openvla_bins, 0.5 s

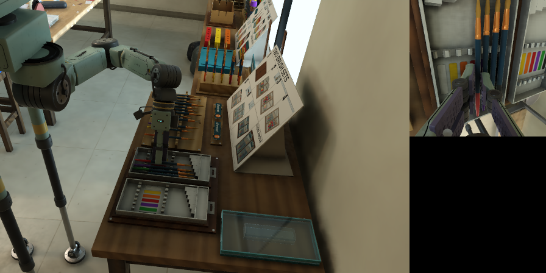R -139 65 1007, -11 97 20, -1 20 -98, 7. Base. Camera 1517, 10 -79 -61

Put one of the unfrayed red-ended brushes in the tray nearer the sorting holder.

128 130 130 128 128 128 47 128 128 128
